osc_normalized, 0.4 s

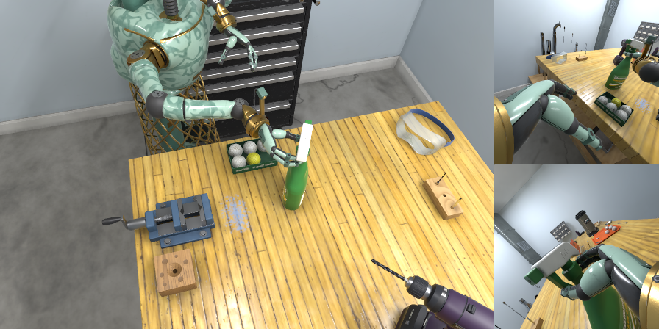R 643 -257 212, 94 32 -7, 32 -95 0, 42, tips 11 13 105, 18 68 105, 3 66 105. L 317 -32 168, 25 -75 -61, -91 -39 11, 81, tips 13 10 103, 18 -89 104, 3 -89 105. Camera 809 -797 936, -29 49 -82, 86 52 1

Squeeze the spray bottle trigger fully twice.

[-0.010, 0.031, 0.001, 0.000, 0.000, 0.000, -0.30, -0.013, -0.108, 0.010, 0.001, 0.087, 0.004, 0.000, 0.068, 0.006, -0.001, 0.005, 0.001, 0.000, 0.000, 0.000, -1.00, 0.000, 0.000, 0.000, 0.000, 0.000, 0.000, 0.000, 0.000, 0.000]
